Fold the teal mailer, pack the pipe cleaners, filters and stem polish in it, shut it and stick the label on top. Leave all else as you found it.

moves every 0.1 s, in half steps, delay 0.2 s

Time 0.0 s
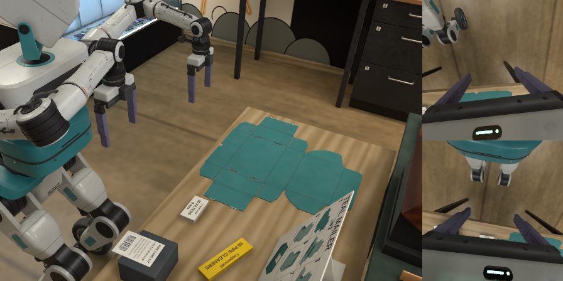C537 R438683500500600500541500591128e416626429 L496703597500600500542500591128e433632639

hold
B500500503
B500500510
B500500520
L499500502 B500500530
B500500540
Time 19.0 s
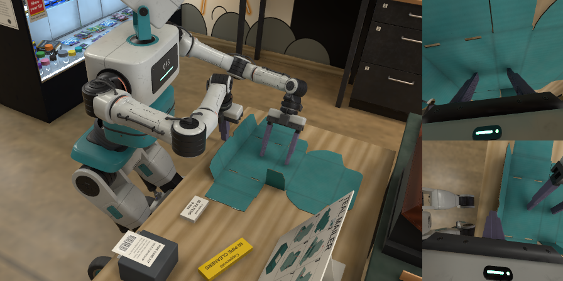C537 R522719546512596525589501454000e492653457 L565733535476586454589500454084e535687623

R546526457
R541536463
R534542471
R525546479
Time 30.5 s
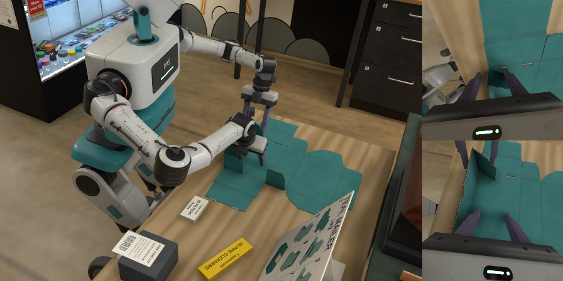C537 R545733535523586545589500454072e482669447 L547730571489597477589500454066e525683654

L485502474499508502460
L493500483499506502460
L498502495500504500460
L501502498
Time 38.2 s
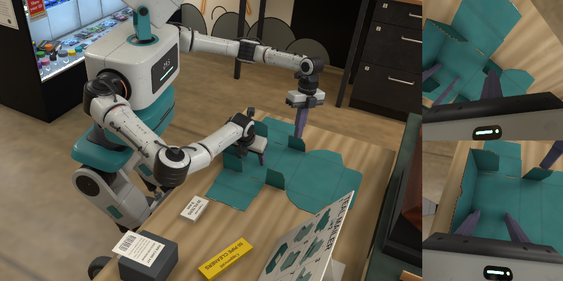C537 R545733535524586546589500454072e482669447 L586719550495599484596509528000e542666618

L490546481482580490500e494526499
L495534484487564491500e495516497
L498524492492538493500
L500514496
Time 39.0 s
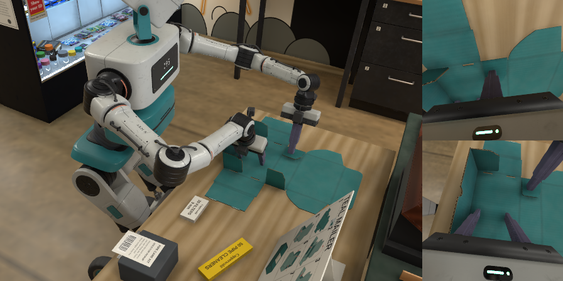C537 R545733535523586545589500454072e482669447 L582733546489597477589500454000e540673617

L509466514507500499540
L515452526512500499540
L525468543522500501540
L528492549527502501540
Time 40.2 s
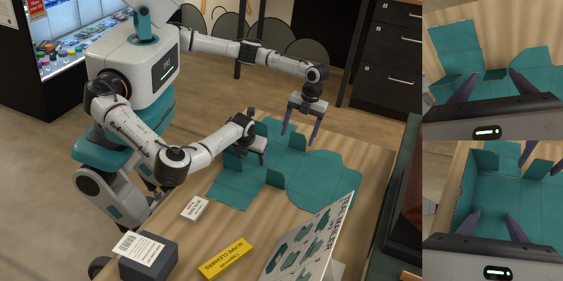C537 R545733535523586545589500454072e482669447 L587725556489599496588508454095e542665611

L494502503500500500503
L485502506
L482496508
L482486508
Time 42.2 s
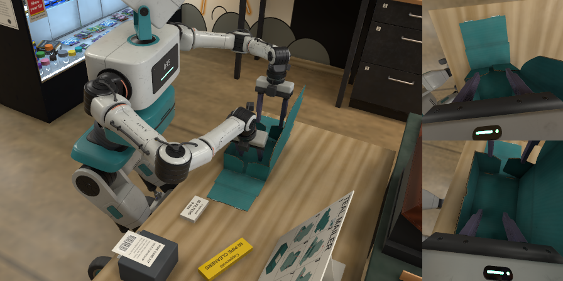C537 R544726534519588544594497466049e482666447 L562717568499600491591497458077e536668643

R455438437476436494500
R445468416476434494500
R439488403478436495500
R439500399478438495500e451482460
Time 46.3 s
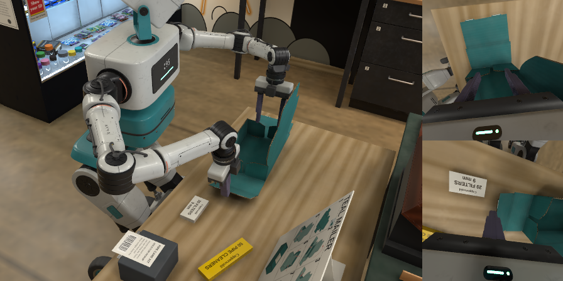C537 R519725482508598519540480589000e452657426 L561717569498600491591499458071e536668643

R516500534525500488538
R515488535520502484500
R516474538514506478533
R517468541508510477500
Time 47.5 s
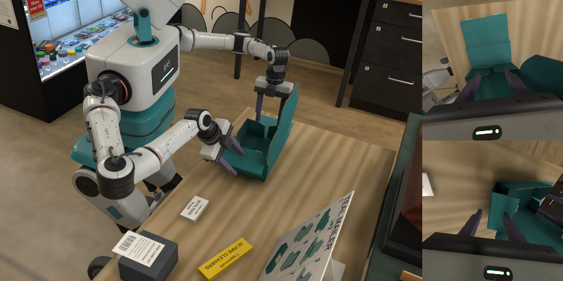C537 R530715508550581529536450579062e451661426 L561717569498600491591499458072e536669643

R520510547495500502490
R518512535487500507500
R511514522478500511493
R506518510466500516500
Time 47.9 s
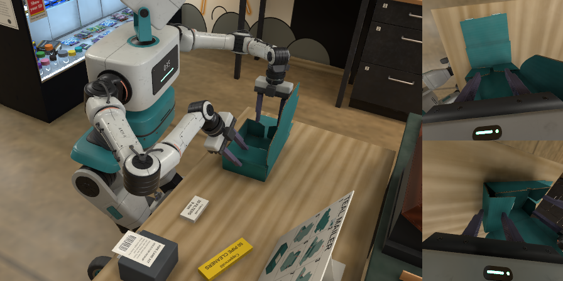C537 R534716518553581524536452580052e465664433 L561717569498600491591499458072e536668643

R502524501457500520491
R500526496456500522500
R498528495460498519490
R498528492466500516492
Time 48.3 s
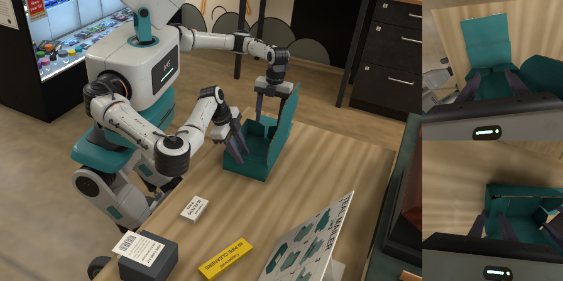C537 R535720520542591501541480589037e482659445 L561717569498600491591498458072e536669643

R499526493476500510490
R499524490488500505494
R499522490496500503480
R497520489504500500500
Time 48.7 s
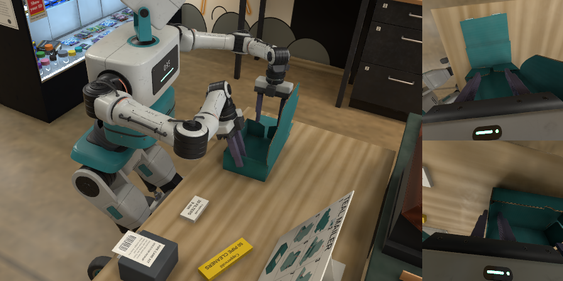C537 R535725519533592481541504591029e493656459 L561717569498600491591498458072e536669643

R496520486510500499490
R497518489507500499481
R499514493
hold
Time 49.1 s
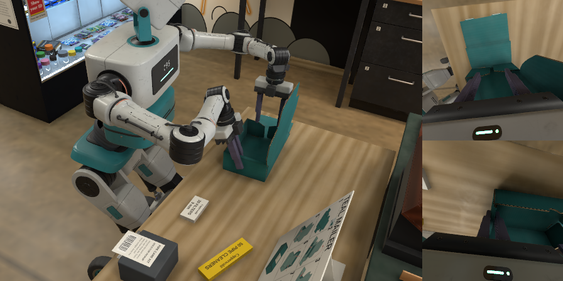C537 R534727517535593485541500591012e491658456 L561717569497600491591499458072e536669642

hold
hold
hold
hold
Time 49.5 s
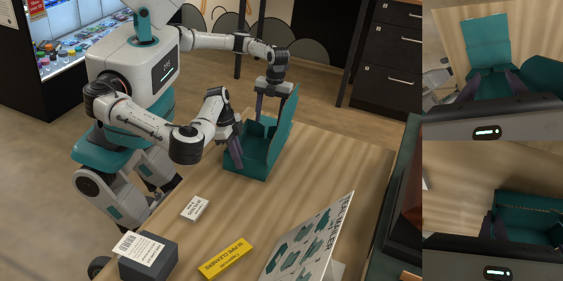C537 R534727517535593485541500591008e491658455 L561717569497600491591499458072e536669643

hold
hold
hold
hold
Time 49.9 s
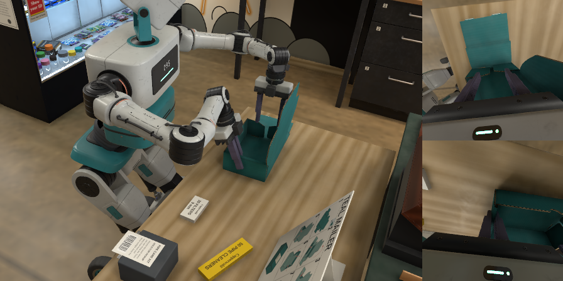C537 R534727517535593485541500591008e491658455 L561717569497600491591499458072e536669643

R501512498 L496520503504500502512
L495514504
R502512501 L492492507
L483468502500496504500
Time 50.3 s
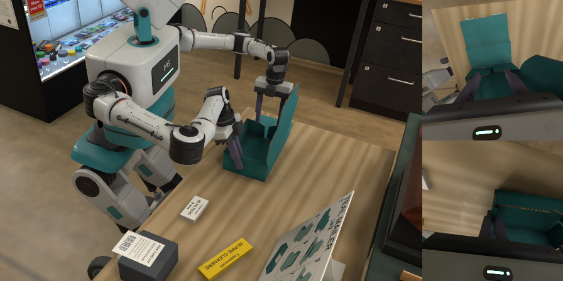C537 R534727517534593484541500591008e491658455 L561717569498600492591498458072e536669642

L470458475496468512500
L457468445493438521460e511480479
L457484424493426526460e513482471
L463494416492424527460
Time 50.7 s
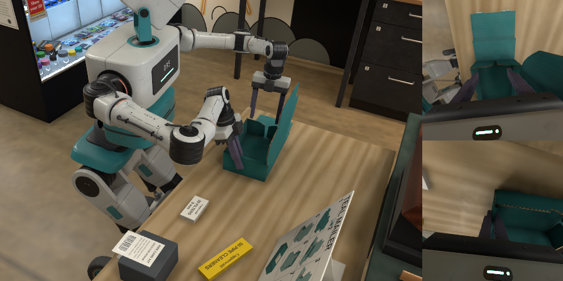C537 R534727517534593484541500591008e491658455 L555711566493599489596504474084e537667641

L469500410492422527500
L473502408492424527500
L476504398492436523460
L480506389493448517460
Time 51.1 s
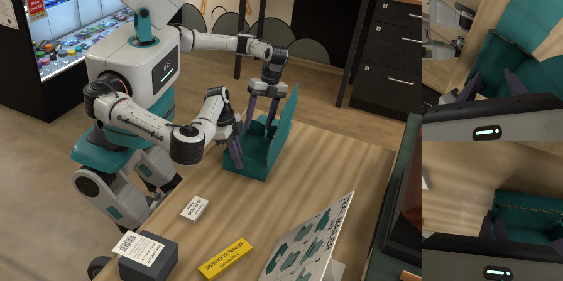C537 R534727517534593484541500591008e491658455 L547709547483596477592524530058e540666633

L484512391494454515460
L484516403495460513471
L485520426495470509500e499512456
L488522450497480505500e497510476
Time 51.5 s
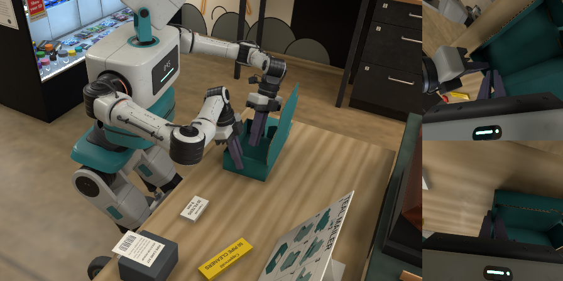C537 R534727517534593484541500591008e491658455 L543711524481592466570537561000e541670619

L496528478498488504500e498510492
R503516499 L501536494e495518504
R503518499 L503534499
R502520501 L502542501
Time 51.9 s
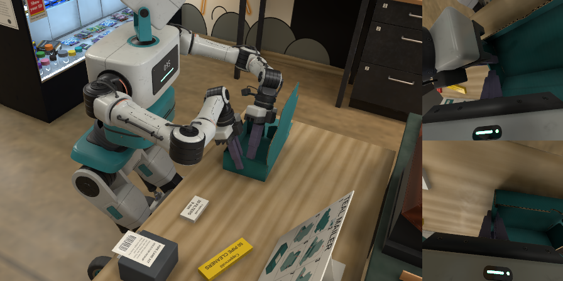C537 R534727517534593484541500591008e491658455 L540715515482591462559541569000e541672612

R502524501 L502550501
R502526501 L502556501
L502560501
R502526501500502500508 L502560501
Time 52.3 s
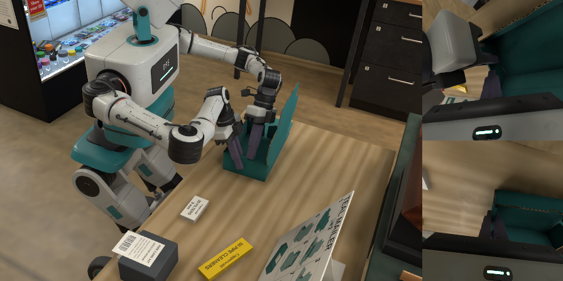C537 R534727517535593485541500591008e491658455 L540716515482590459559543568000e541673614

hold
hold
hold
L502558501508500498500
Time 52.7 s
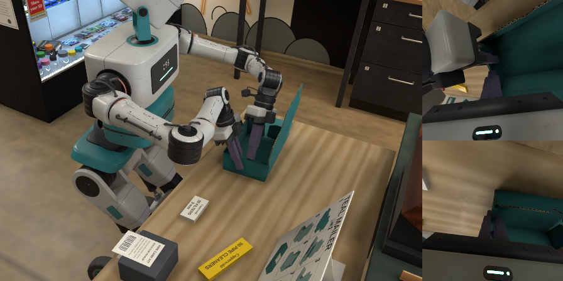C537 R534728517535592485541500591010e491659455 L540716515482589459559544568000e540674614

hold
hold
R503510499501500503500 L502560501
L502562501
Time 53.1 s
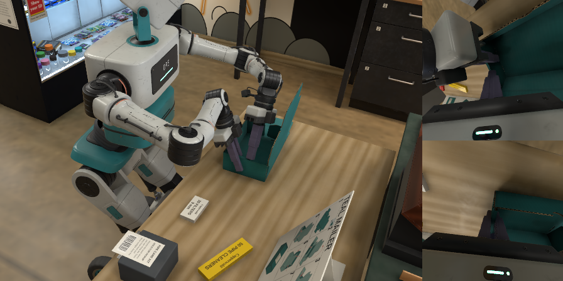C537 R534729517535592485541500591009e490660455 L540716515482589459559544568000e540674614

hold
hold
hold
hold
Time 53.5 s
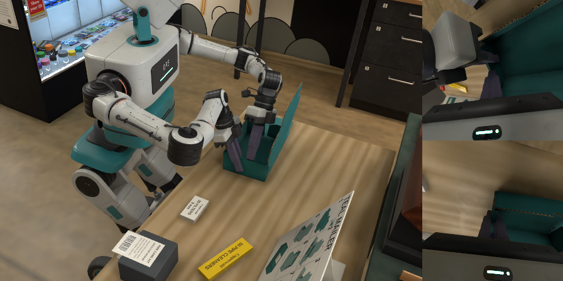C537 R534729517536592485541499591009e490660455 L540716515482589458559544567000e540674614

hold
R502504501 L504538502
R504502502 L504516502
L502498501
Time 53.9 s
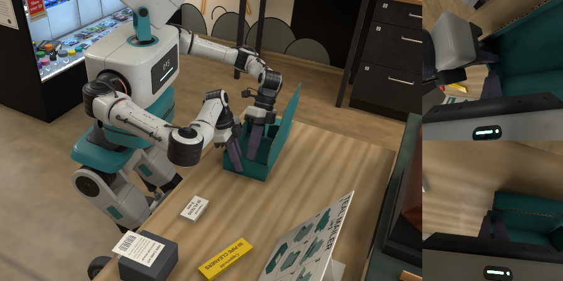C537 R534730517535592485541499591009e490660455 L540716515482589459559544567000e540674614

R503502499501502503517 L504482509
L517468552506496497500
R501500498500500500500 L533468607514492496500
R502500501 L541480631516490495500e497470589
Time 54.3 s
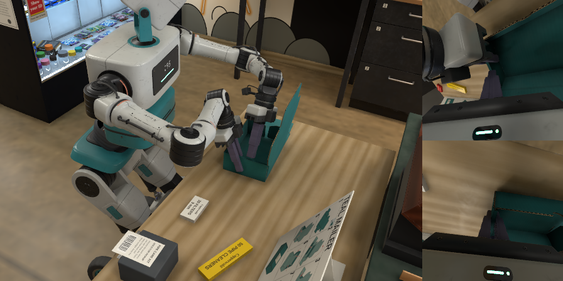C537 R534730517534593485541500591009e491660455 L541714517483591462559541569000e541673613

R503500504 L541490634516490495500
R503500506 L543498635518492496500
R504500509 L545500636518492496500
L546502634518492496500
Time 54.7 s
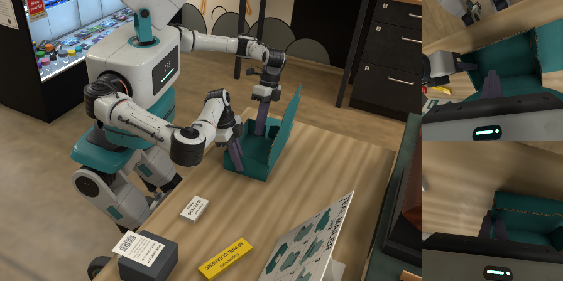C537 R534730517534593485541500591009e491660456 L550710545489595471555530578000e540667631

R501502503 L547504632518490496500
L552512631518490496500e468482567
L556522628518490496500
L558534624516490495500
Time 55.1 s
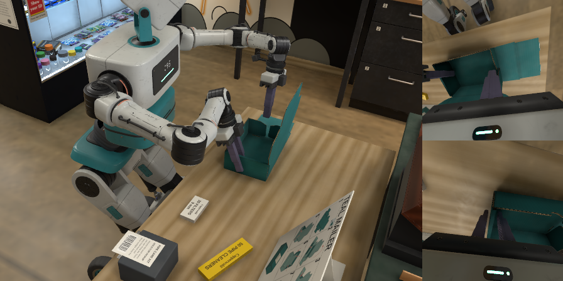C537 R535730519534593485541500591026e492660457 L560710574494598483550518585000e534665649

R500500500 L555548616517490493500
L548562601517492493500
L537572579515492497500
R500502500 L522570548
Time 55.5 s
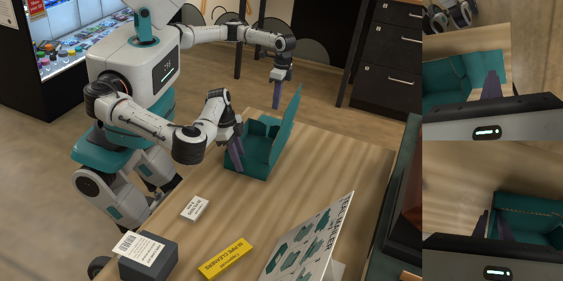C537 R535730519534593485541500591026e492660457 L571717597498600493544507589000e527663660

L509558521504498497500
L503536506
L500518500
hold
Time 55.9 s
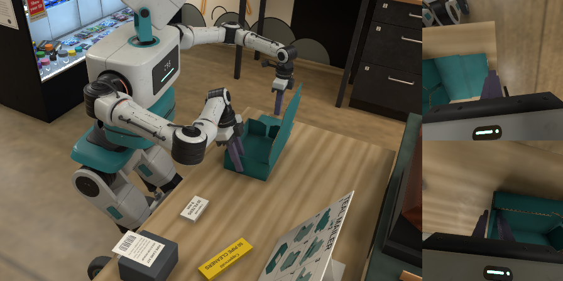C537 R535729519534593485541500591026e492660457 L577731609499600500541501591000e525667663

L500502500
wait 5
R498500499 L498498499
hold
L500500500
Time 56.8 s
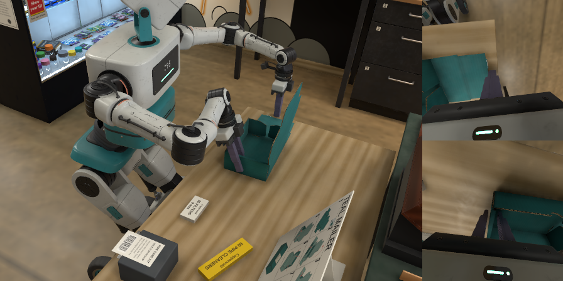C537 R535730519534593485541500591026e492660457 L577733609500600500541500591000e524668663

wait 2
R499500497500500500474 L502500505
R497500496 L504502509
L503510506
L502516501
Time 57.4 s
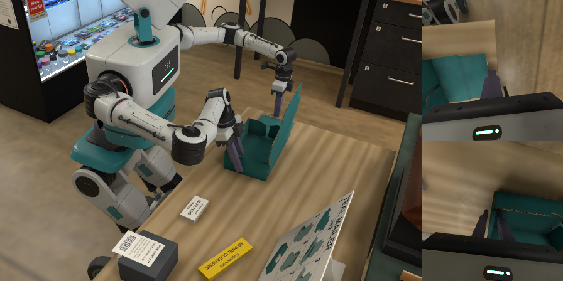C537 R534730518534593485541500591026e492660457 L577733609500600500541500591000e524668663

L497512494
R500502500 L493504487
R500506500 L493504487
R500508500 L496504491
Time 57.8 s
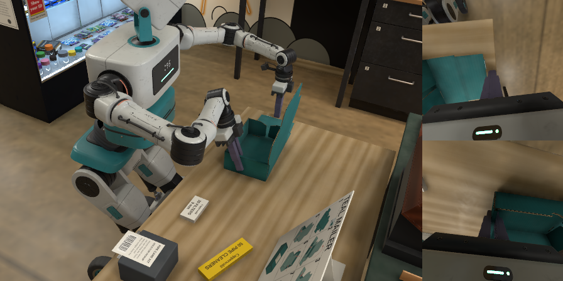C537 R534729518534593485541500591009e491660456 L577735610500600500541500591000e524668663

L497496494
L498490495
L498480492492500502500
L498476492485500508500
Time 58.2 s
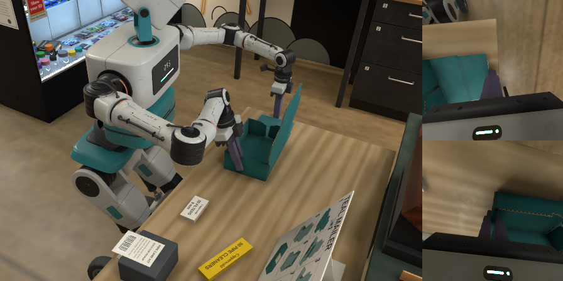C537 R534729518534593485541500591009e491660456 L576735609500600500541500591000e524668663

L497474489479500509500e494486511
L497472485479500509500
L493468480479502509500
L489468474480502507500
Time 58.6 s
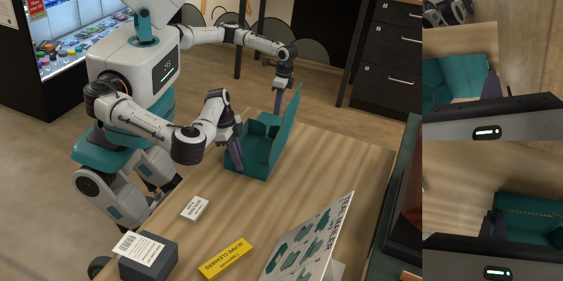C537 R534729518534593485541500591009e491660456 L576731608496600492540509591000e523667664

L488478471479500509500
L488488471476500510520
L488498468475502512500
L485500465474502511538
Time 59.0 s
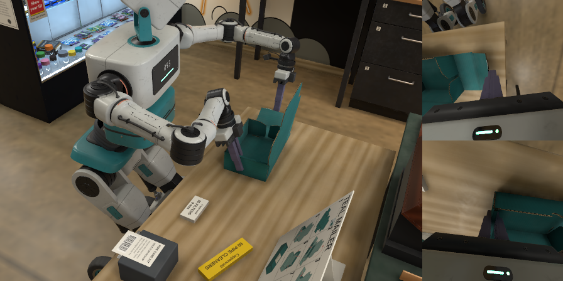C537 R534729518534593484541500591009e491660456 L575724604490597478539524589000e522665666

L483486464475496505500
L482472465475492496522
L480468462479492489500
L480470457483490486506
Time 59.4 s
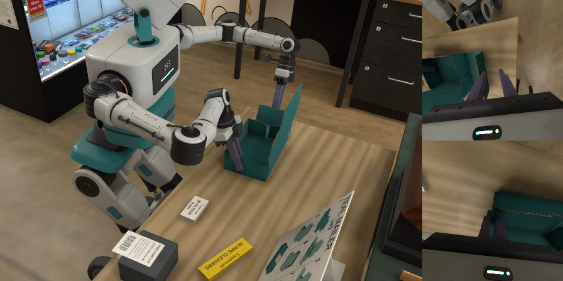C537 R534729518534593484541500591009e491659456 L572722598485591460537542583038e521667667

L479476455486488483500
L478482456489488483500
L478492456492490482500
L476502455491490484500
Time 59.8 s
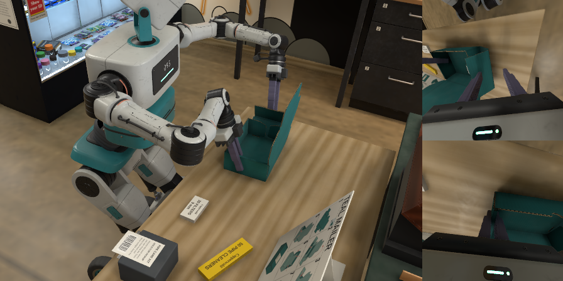C537 R534729518534593484541500591009e491659456 L567716589498585448535549580061e513665675

L476508453493492487500
L475510450496496491496
L476508448500498496500
L479510455505500498490
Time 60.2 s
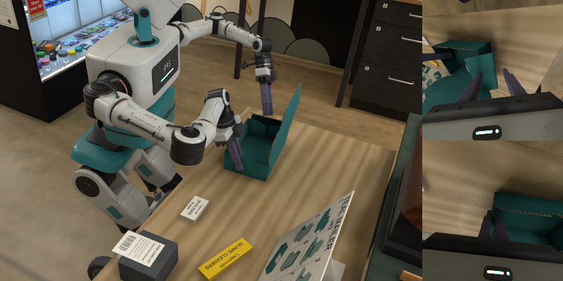C537 R534729518534593485540500591009e491660456 L562715579514581443535550579062e509664678

L484512466514502496500
L491514479523502492493e541510463
L496518491534502487500e551506452
L500524500542500482492
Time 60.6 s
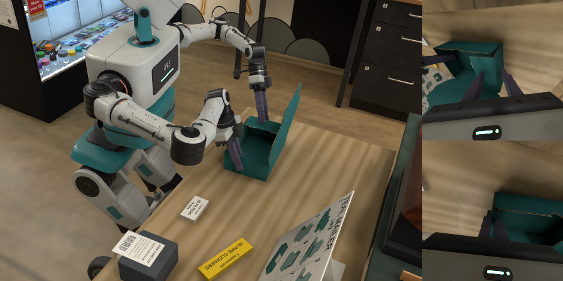C537 R534729518534593485541500591009e491660456 L557717569517583446536545581052e514667673

L503526504544500481500
L503528504542500482490
L505526507534500484500
L503526504524500490493
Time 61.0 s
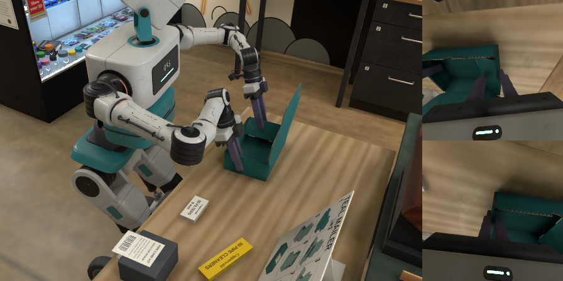C537 R534729518534593485541500591009e491660456 L557721568528592472540516590038e526669661

L505526507514500496500
L503526506502502501486
L502526508495500504500
L501528507492500507492
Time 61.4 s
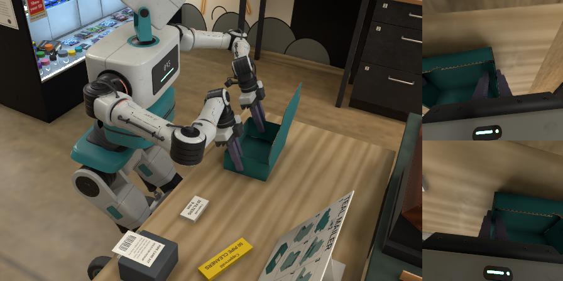C537 R534729518534593484541500591009e491659456 L558724570537592489540494591023e531671652

L502528505495500504494
L500526504501500503495
hold
hold
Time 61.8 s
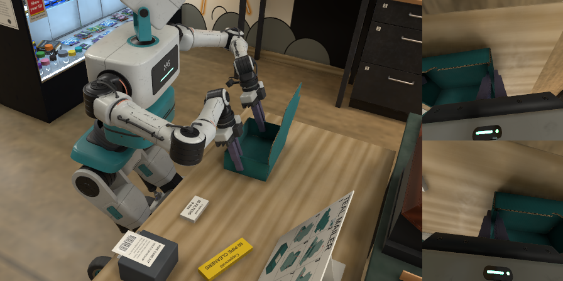C537 R534729518534593485541500591009e491660456 L558726571536592483541501591009e528671657

hold
hold
hold
R502508501500500500517 L499524502
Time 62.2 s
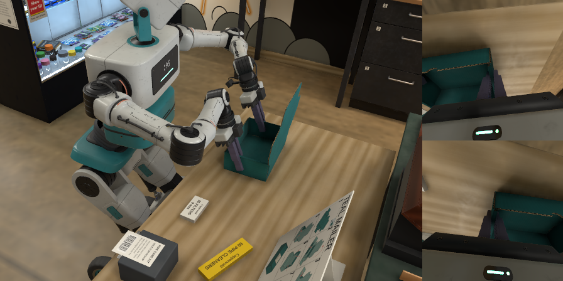C537 R534729518534593485541500591009e491660456 L559726571536592484541500591008e528671657

R501504503
R495482504 L498524499
R490452506
R487426507
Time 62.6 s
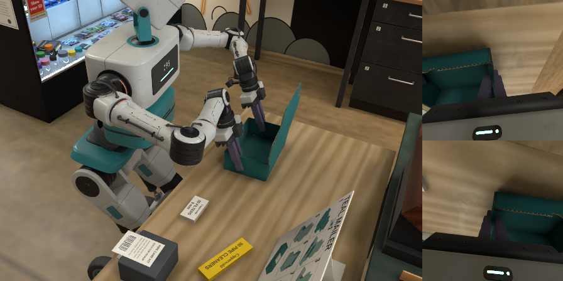C537 R534729518534593485541500591009e491660456 L559726571536592484541500591008e528671656

R492420514504500502500
R522436548517490507500
R556456582531478510474
R577478598537472511500
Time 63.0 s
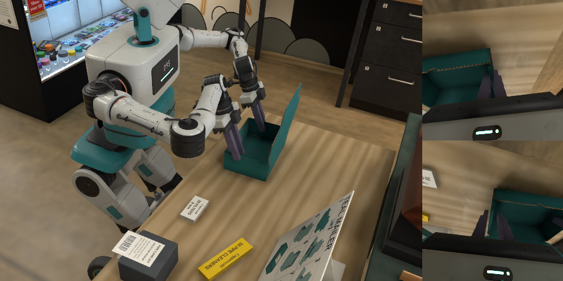C537 R531715520534593486541499591026e492652456 L559726571536592484541500591008e528671656

R584494600537472511500
R584504602534476509500
R578508604528482506500
R568512601523486503500
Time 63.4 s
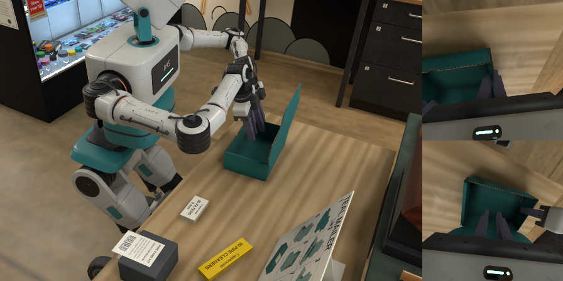C537 R546709540526595515524478595011e496655463 L559726571536592484541500591008e528671656

R557516592518488501500
R543522571513492500500
R531526548509494500500
R517532523 L498526499
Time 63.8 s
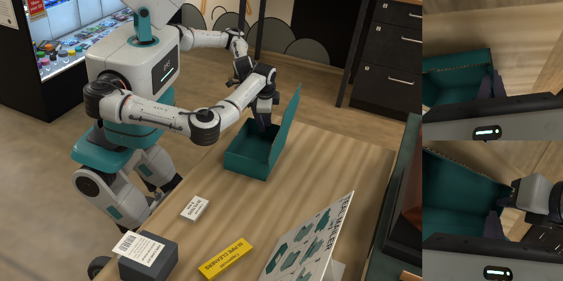C537 R560711561518592534514463592000e502660480 L559726571536592484541500591008e528671656

R508538507 L498528499
R503536499 L498530499
R502538496 L498534499
R502546496 L498536499
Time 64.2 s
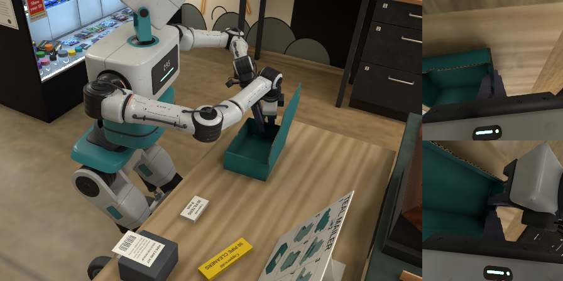C537 R564716568517591539512459590000e503663486 L559726571536592484541500591008e528671656

R501552498 L498538499502500505509
R503552499
R503550499495500504500 L498532499
R503552499
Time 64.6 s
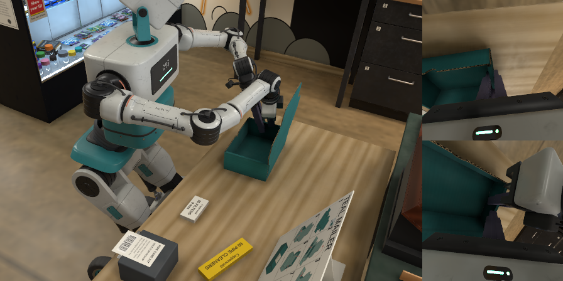C537 R564717568519589541511457590000e503664485 L559727571536592484541500591009e528672657

hold
hold
hold
hold
